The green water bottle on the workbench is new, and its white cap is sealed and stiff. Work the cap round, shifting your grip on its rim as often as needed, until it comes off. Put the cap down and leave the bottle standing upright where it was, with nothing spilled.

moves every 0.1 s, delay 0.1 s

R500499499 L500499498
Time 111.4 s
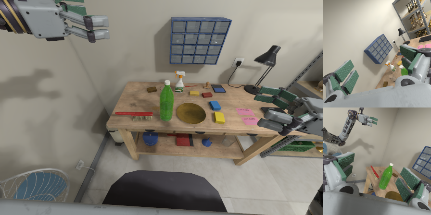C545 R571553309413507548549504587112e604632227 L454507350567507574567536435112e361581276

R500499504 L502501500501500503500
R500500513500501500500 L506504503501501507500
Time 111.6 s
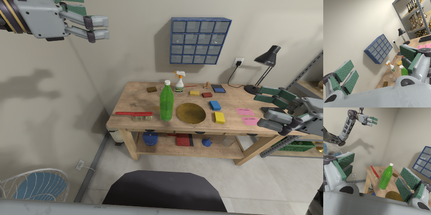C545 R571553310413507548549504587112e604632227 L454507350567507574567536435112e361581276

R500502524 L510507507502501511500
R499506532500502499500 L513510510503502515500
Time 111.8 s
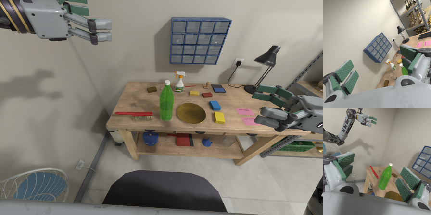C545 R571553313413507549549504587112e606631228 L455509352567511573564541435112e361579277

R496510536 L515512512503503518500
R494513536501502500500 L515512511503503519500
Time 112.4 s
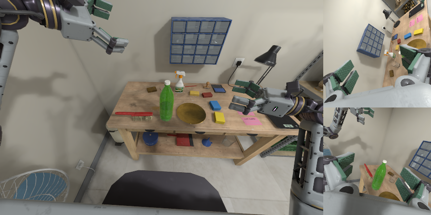C545 R566564337415508552552503585112e608630235 L465518360564534569535567435112e366570289

R486525526500502500500e490505506 L515513511502506518500
R485526525500503499500e488506506 L514513511502507517500
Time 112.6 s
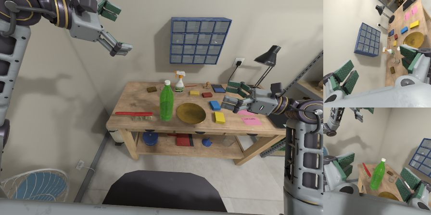C545 R564568341415509552553503585112e607630235 L468520362562539568527571435112e367569292

R484526524 L514512510502507517500
R483527523500503499500 L514512510502507517500
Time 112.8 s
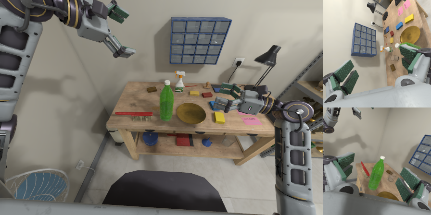C545 R559576348416509554554502584112e604632237 L472524365560548565511575435112e372566298

R483527521 L515512510502508517500
R483528520500502499500 L515513510502509516500
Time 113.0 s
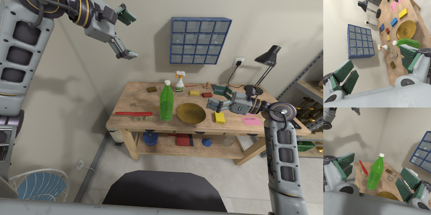C545 R556582353417510555556502583112e602633237 L475527368557554562497576435112e376564302

R483529520500502499500 L514513510502509516500
R482529519500503500500 L513513511501509516500
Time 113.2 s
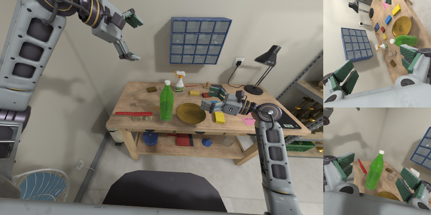C545 R552588358418510556557502582112e599634238 L478530370554560559484576437112e379562305

R482528518500503500500e483507504 L514513511501510516500
R481529517 L514513510501511515500
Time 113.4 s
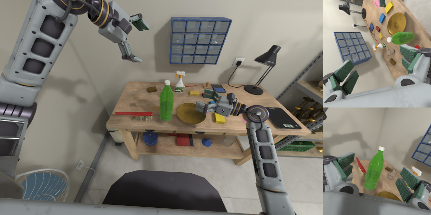C545 R549593361419510557558502582112e598634238 L480532372552565556474574438112e381561307

R481529517500502499500 L514513510501511515500
R480529517500502499500 L513513510500511515500
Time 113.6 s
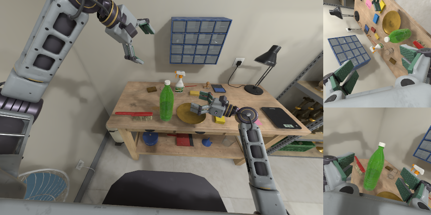C545 R545599364419510558558502581112e594636239 L483535375549570552460571442112e385560310

R480528517500502499500 L513513510500511515500
R480529517500502499500 L514514510500512514500
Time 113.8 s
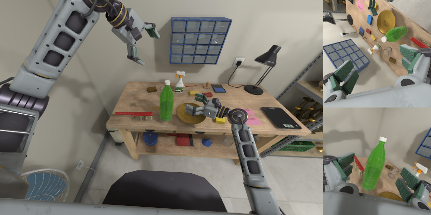C545 R540607369420511559560501580112e590637240 L486539378544577547445564446112e391557314

R480529516500503499500e481504507 L514514510500512514500
R479529516 L513514509499513513500
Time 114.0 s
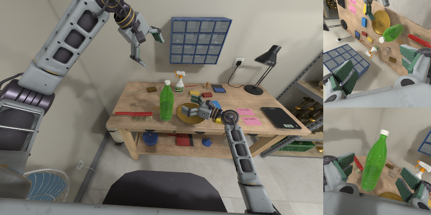C545 R537612372421512560561501580112e589637241 L489542379541580544437559450112e393556315

R478528516500502500500 L513513509499513513500
R478527516500502499500 L513514510498513513500
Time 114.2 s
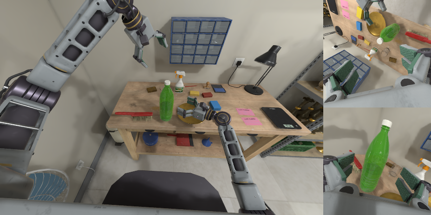C545 R531620377422512561562500579112e583639243 L492546382536585538425550458112e400553319

R481522514 L511512508498512511500
R486516510 L508509505499509508500
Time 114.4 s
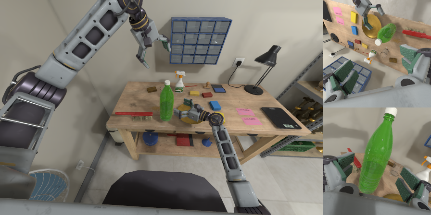C545 R526626380423512562563500578112e580639245 L495549384531589533417543465112e405551320

R492508505 L504504502500505504500
R496502501
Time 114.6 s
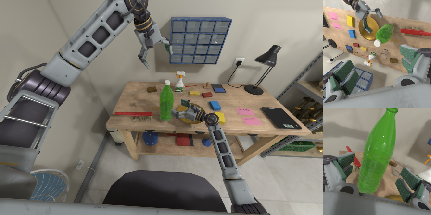C545 R525628381423512562563500578112e579639245 L496550385529590532414540468112e406551320

hold
hold
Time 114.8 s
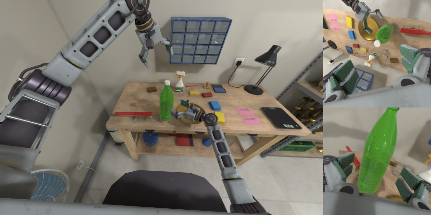C545 R524628382423512562563500578112e579639246 L496551385530590532414539468112e407551321

hold
hold
R501498499
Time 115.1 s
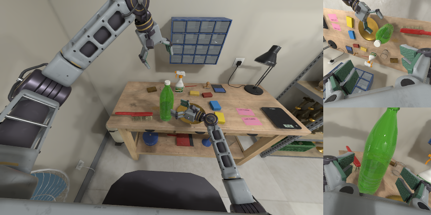C545 R524628382423512562563500578112e579639246 L496551385530590532414540468112e407551321

R501497498
L500497498
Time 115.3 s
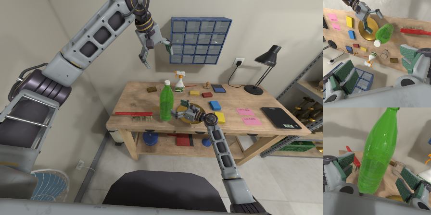C545 R524628382423512562563500578112e579639246 L496551385530590532414540468112e407551321

hold
hold
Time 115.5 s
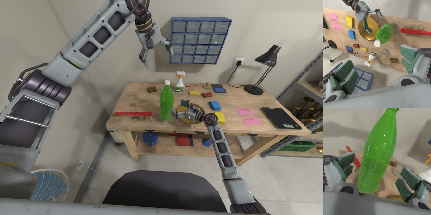C545 R525628381423512562563500578112e579639246 L496550385530590532414540468112e407551321

hold
R490501505 L502502500500503503500
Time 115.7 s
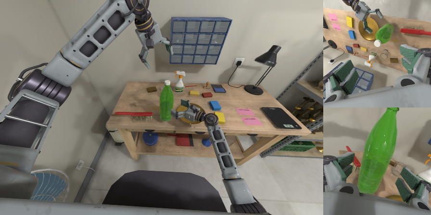C545 R525628381423512562563500578112e579639246 L496550385530590532414540468112e407551321

R480504511e484500514 L505506502499507506500
R475504516500501501500 L508510504499511508500
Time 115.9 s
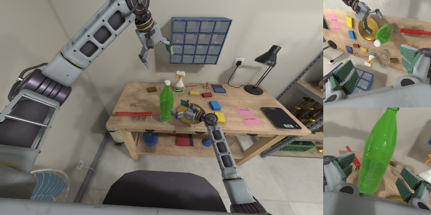C545 R522629383423512562563500578112e576639249 L497551386528591531412537471112e409550322

R475502518 L509513505498514509500
R476499517 L510514505498516510500
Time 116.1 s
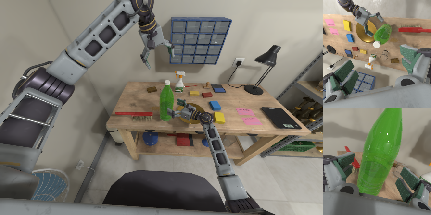C545 R518630386423512563563500578112e574639250 L498553387526592528409533476112e410550322

R480498514 L511514504497516510500
R486498509 L510514504497516510500
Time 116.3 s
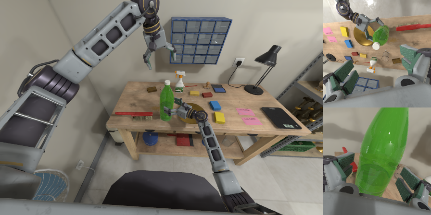C545 R513630390423512563563500577112e572638254 L500556388522595524404526487112e415549323

R492498505500500500473 L510514504497516509500
R497498502 L509514504497516508500
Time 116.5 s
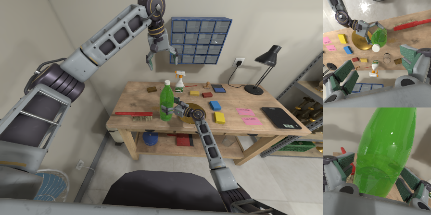C545 R509630392423512563563500577112e570637257 L503560389517597518401517500112e422547324

L509515504497516508500
L508516503496516508500
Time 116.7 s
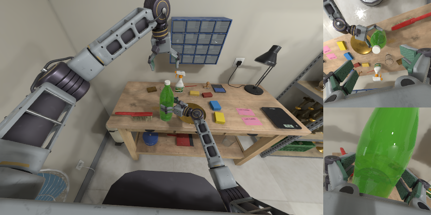C545 R509630393423512563563500577099e569637257 L504563390514598514401513509112e424547325

L508516503495516508500
L506516503495517507500e524492500
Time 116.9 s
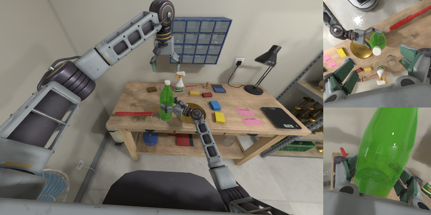C545 R509630393423512563563500577091e569637257 L506567392508599508403506523112e431546325

L505516502495516506500e523491500
R499499499500500500493 L502513501496513505500e519497499
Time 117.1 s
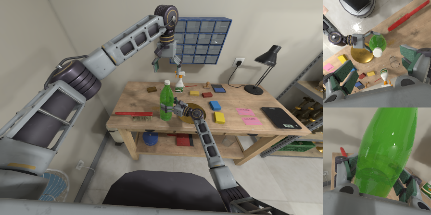C545 R508630393423512563563500577090e569637257 L508571393504600504406502535112e435544325

L501509499497509503500
R499499499500500500504
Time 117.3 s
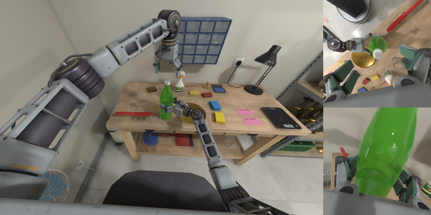C545 R508629393423512563563500577090e569638257 L508574393501600500410500543112e438544325

L499500499500501500500
hold
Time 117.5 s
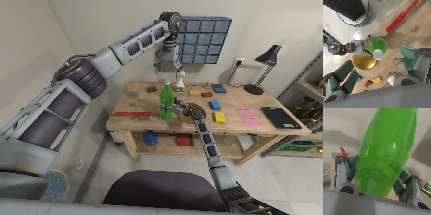C545 R508629393423512563563500577090e569637257 L508575393500600499411500545112e438544325

hold
hold
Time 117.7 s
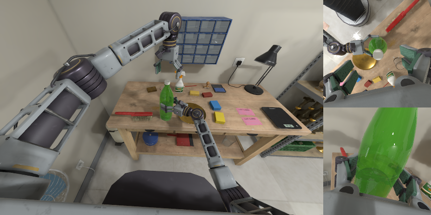C545 R508629393423512563563500577090e569637257 L508575393500600500411500545112e438544325

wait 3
L498498498
hold
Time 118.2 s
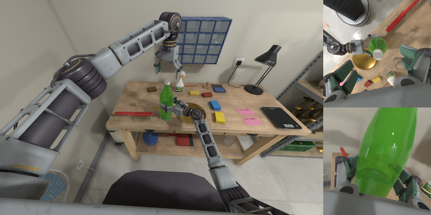C545 R508629393423512563563500577090e569637257 L508575393500600500411500545112e438544325

hold
hold
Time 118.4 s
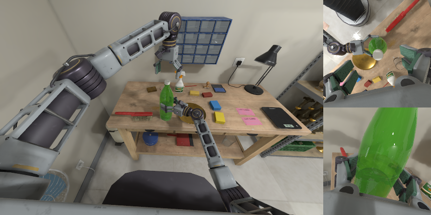C545 R508629393423512563563500577090e569637257 L508575393500600500411500545112e438544325

L499507499500505500460
L498514500501509500460
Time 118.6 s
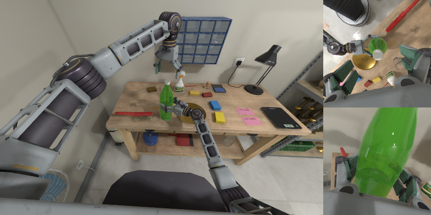C545 R508629393423512563563500577090e569637257 L508576393500600500412500547112e438544325

L498519500501512500460
L498519500500512500460
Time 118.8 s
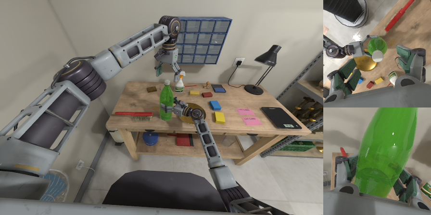C545 R508629393423512563563500577090e569637257 L508579393500600500415500552093e437545326

L499515499500509500469
L499509499500506500500
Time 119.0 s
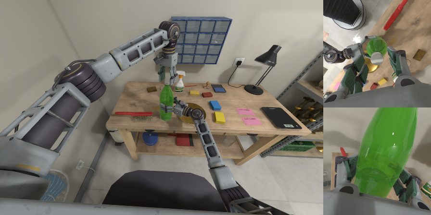C545 R508629393423512563563500577090e569637257 L508583393500600500420500560056e436547326

hold
L500500499500501500500
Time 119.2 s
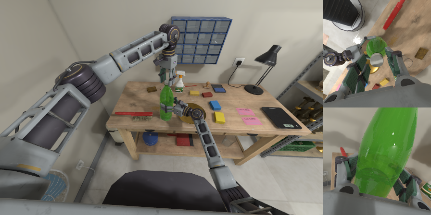C545 R508629393423512563563500577090e569637257 L508585393500600500422500563052e436548326

hold
L499499498500500500460
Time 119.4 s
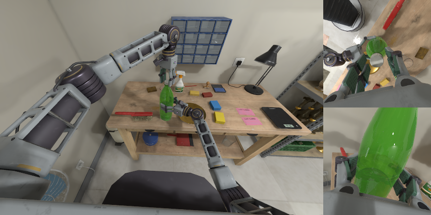C545 R508629393423512563563500577090e569637257 L508585394500600500422500563052e436549326

L499499498500500500460
L499499499500500500460
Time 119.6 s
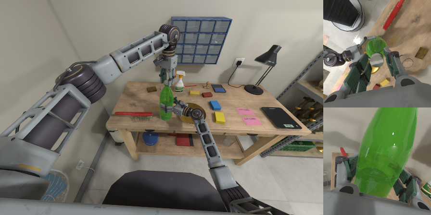C545 R508629393423512563563500577090e569637257 L508585393500600500422500563031e436549326

L499499499501500500469
hold
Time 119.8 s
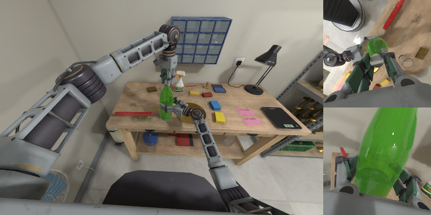C545 R508629393423512563563500577090e569637258 L508585394500600500422500563031e436549326

hold
hold
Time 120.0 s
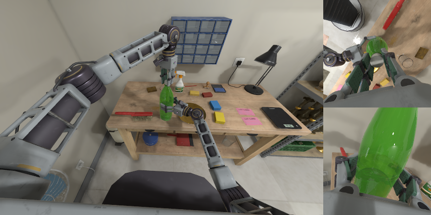C545 R508629393423512563563500577090e569637258 L508585393500600500422500563030e436549326

hold
L499499499500494500500
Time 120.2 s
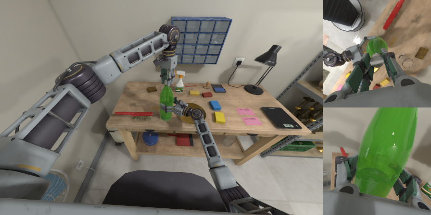C545 R508629393423512563563500577090e569637258 L508585393500600500422500563030e436549326

L499499499500485500500
L499498499501474500500
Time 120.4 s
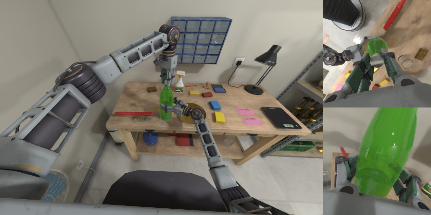C545 R508629393423512562563500578090e569637258 L508585393500600500419500559030e436549326

L499498499500466500500
L499498499500460500500
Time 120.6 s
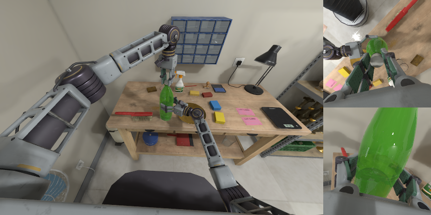C545 R508629393422512562562500578090e570637258 L508585393500600500409500542030e436549326

L499498499500458501500
L500498498500457501500
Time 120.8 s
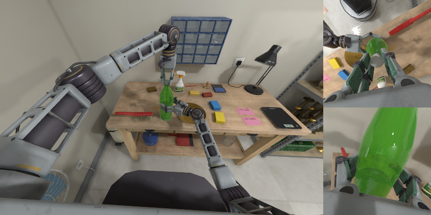C545 R508629393423512563563500578090e569637258 L508585394500600500400500506030e436549326

L500498498500457500500
L499498498500457500500
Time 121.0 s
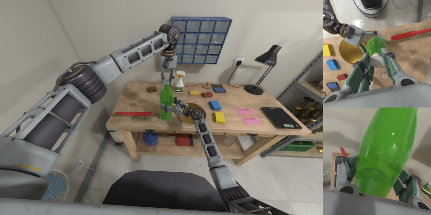C545 R508629393423512563563500577090e569637257 L508585393500600500403500475030e436549326

L499498499500457501500
L500498499500457501500e508503500
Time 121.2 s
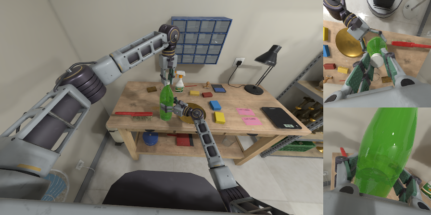C545 R508629393423512563563500577090e569637257 L508585393500600500412500453030e436549326

L500498499500457500500
L499499498499456500500
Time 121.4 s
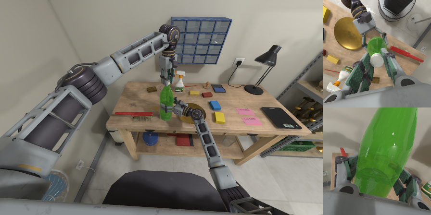C545 R508630393423512563563500577090e569638257 L508585394500600500430500428030e436550326

L499499498499457500500
L500499498499457500500
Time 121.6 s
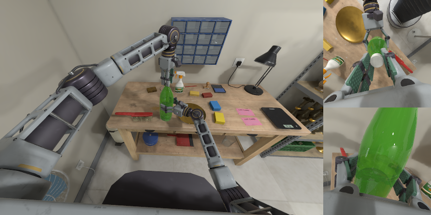C545 R508630393423512563563500577090e569637257 L508586394500600500456500410030e436551326

L500499498499457500500
L500499498499457500500
